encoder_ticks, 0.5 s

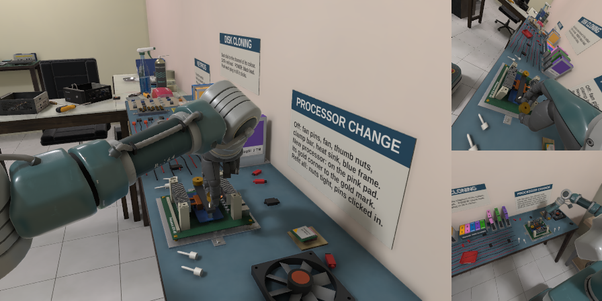R joints 73 61 -67 85 112 -75 -56, 552 -247 105, 0 1 -100, 24 97 1, 18, tips 15 30 124, 24 64 126, 6 63 125, -10 42 56, -22 42 51. Torso joints 607. Base. Camera 371 -773 429, 34 86 -38, 93 -37 -1
2881,2739,1288,3019,3318,1190,1411,18,15,30,124,24,64,126,6,63,125,-10,42,56,-22,42,51,607,0,0,2048

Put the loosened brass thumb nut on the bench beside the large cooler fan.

2784,2903,1303,3052,3292,1356,1551,4,16,46,119,22,54,123,6,56,122,-10,42,57,-22,42,51,607,0,0,2048
